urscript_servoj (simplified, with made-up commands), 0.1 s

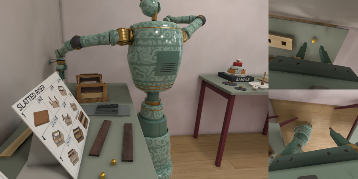R joints 166 63 -147 119 -96 106 -172, 361 -343 372, 0 -1 -100, -1 -100 1, 110. L joints 78 66 -96 52 121 -81 75, 449 614 78, -1 0 -100, 92 -40 -1, 42. Torso joints 378. Base. Camera -1149 740 485, 85 -43 -31, -44 -90 4
right: servoj([2.8986, 1.0914, -2.5577, 2.0799, -1.6705, 1.8561, -3.0057])
right: rq_move(0)
left: servoj([1.3546, 1.1511, -1.6765, 0.9055, 2.1156, -1.4173, 1.3020])
left: rq_move(158)
set_torso([0.378])
set_base([0.000, 0.000, 0.0000])

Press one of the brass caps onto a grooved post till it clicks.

left: servoj([1.3464, 1.1455, -1.6759, 0.8975, 2.1146, -1.4080, 1.2963])
set_base([0.000, 0.000, -0.0004])
